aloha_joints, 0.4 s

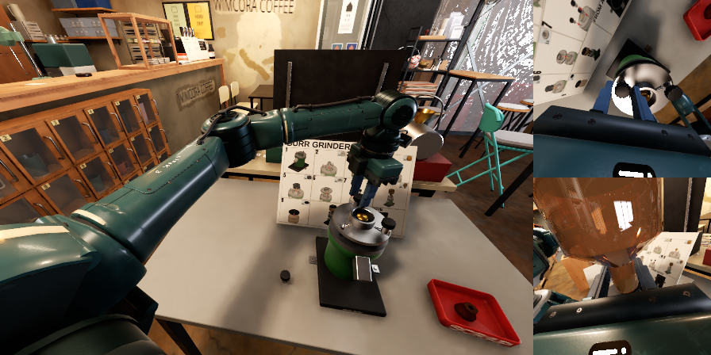R joints 95 76 -104 84 6 73 80, 478 -301 312, 17 98 1, 98 -17 0, 42. L joints 95 8 -84 66 92 -98 9, 532 13 218, 0 0 -100, -76 -65 0, 33. Torso joints 338. Base. Head 29 35. Camera 107 42 524, 72 39 -57, 48 -88 0
[1.663, 0.148, -1.473, 1.156, 1.607, -1.709, 0.151, 0.30, 1.665, 1.322, -1.823, 1.460, 0.098, 1.268, 1.400, 0.38, 0.338, 0.000, 0.000, 0.000, 0.501, 0.606]

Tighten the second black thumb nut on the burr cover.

[1.658, 0.144, -1.470, 1.150, 1.601, -1.712, 1.041, 0.30, 1.660, 1.321, -1.824, 1.459, 0.100, 1.269, 1.394, 0.29, 0.340, 0.000, 0.000, 0.000, 0.499, 0.605]
